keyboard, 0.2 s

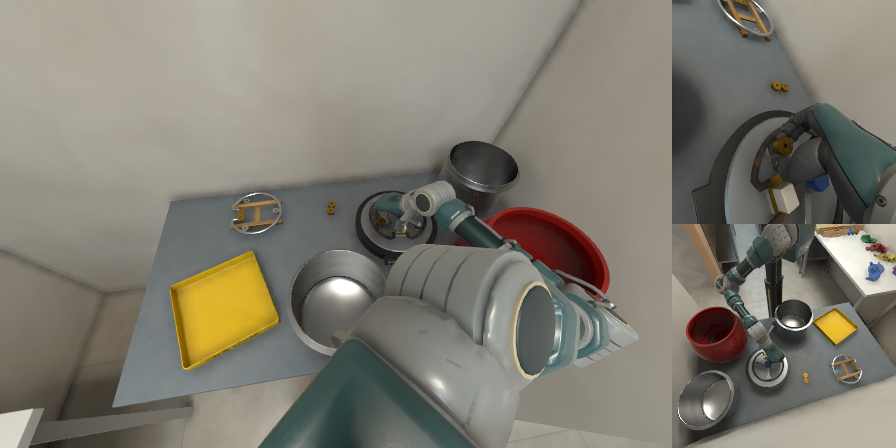R 143 640 431, 2 100 0, -70 1 71, 16, tips 17 34 123, 23 67 125, 6 63 125, -10 40 62, -21 39 56. Base. Head -48 56. Camera 733, 0 83 56, 100 0 0

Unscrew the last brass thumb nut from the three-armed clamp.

> a1 w1 q21 x15 index 0 -1 0 middle 0 -1 -1 ring 0 0 -2 little 0 1 -1
